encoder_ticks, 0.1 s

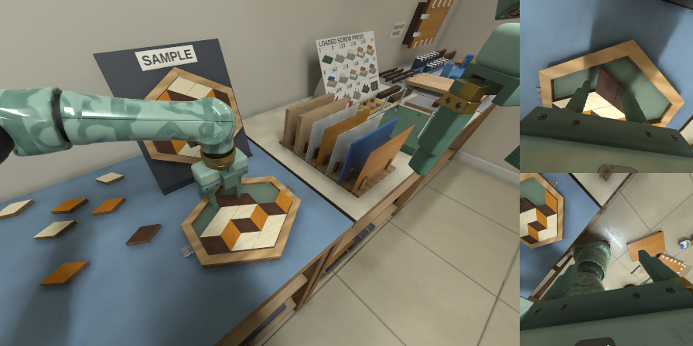R joints 151 60 -94 121 -103 136 -164, 379 -257 280, 0 0 -100, 0 -100 0, 110. L joints 117 17 -108 89 128 -91 129, 548 57 37, 0 1 -100, 54 -84 -1, 55. Torso joints 183. Base. Camera 222 -6 420, 73 -5 -68, -7 -100 0
3764,2725,979,3427,878,3598,177,110,3383,2242,820,3063,3509,1010,3511,55,183,0,0,2048

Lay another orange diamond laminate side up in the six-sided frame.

3764,2725,979,3427,878,3598,178,110,3390,2250,823,3066,3516,1003,3503,55,183,0,0,2048
